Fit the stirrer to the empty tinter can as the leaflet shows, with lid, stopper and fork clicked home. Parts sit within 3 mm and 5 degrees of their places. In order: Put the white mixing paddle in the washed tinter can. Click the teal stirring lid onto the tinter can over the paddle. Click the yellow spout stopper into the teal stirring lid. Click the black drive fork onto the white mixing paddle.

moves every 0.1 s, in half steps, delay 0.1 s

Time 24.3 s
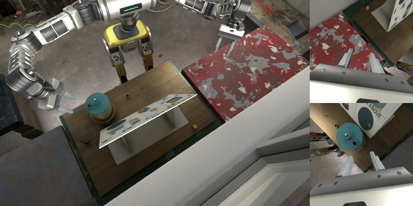C566 R416670321534594500501500400050e368645381 L587673394480582446406500535050e587676476

R496502499 B531498440
B528499445
B522499456
R502498502 B513500473
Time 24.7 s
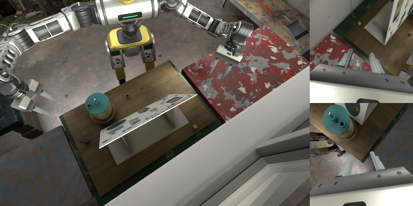C566 R394670319534594494483500401050e357645387 L576673361471582451414500551050e590676442

R502500500 L499498504
R504498501 L503498507
hold
hold
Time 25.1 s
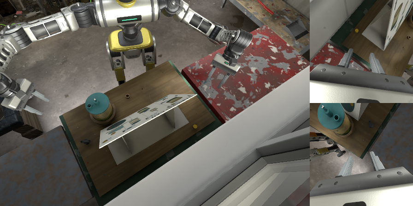C566 R389670320534594493479500402050e355645389 L572673353469582452416500555050e590676433

hold
hold
hold
L493518477
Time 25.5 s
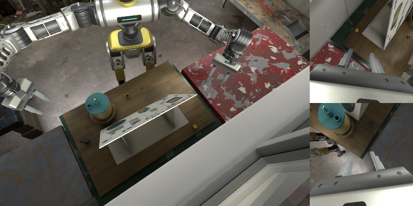C566 R389670320534594493479500402050e355645389 L572673353469582452416500555050e590676433

L487538454500502500500
L482554435
L479560426500502500497
L477564424500502500497
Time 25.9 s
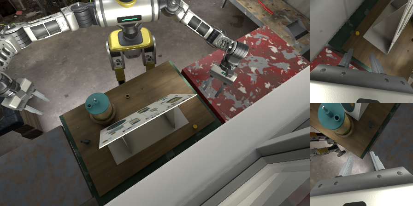C566 R389670320533594493479500402050e355645389 L569682342468582453417500556047e587679428

L477566422498502500500
L475566423498502500500
L475566427
L479560438498502500500
